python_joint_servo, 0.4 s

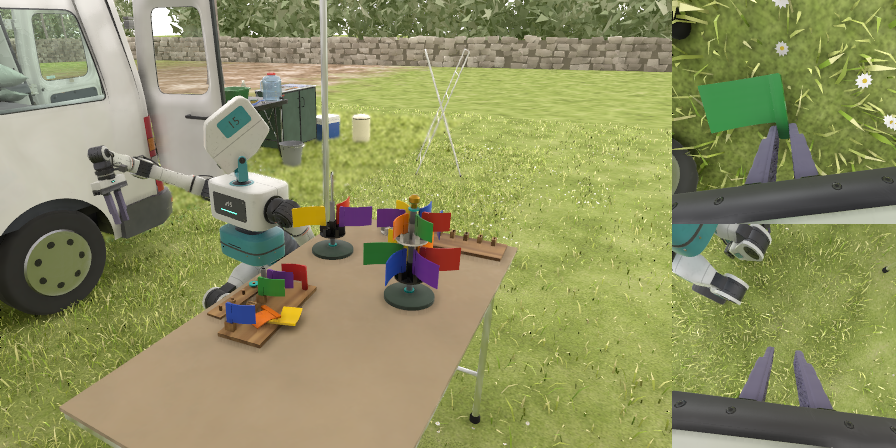R joints 119 43 -90 74 -62 110 -69, 479 -246 838, -6 19 -98, 95 32 0, 31. L joints -28 15 -1 59 24 -33 -57, 65 366 52, 0 1 -100, 70 71 0, 17. Torso joints 22. Base. Camera 1300 1514 1527, -71 -59 -38, -63 77 -1
right.servo_j([2.078, 0.744, -1.577, 1.299, -1.081, 1.922, -1.199])
right.gripper.move(0.031)
left.servo_j([-0.493, 0.268, -0.017, 1.034, 0.421, -0.569, -1.000])
left.gripper.move(0.017)
torso.move(0.022)
base.move(0.000, 0.000, 0.000)

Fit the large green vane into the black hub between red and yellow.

left.servo_j([-0.515, 0.276, -0.007, 1.111, 0.405, -0.622, -0.974])
left.gripper.move(0.000)
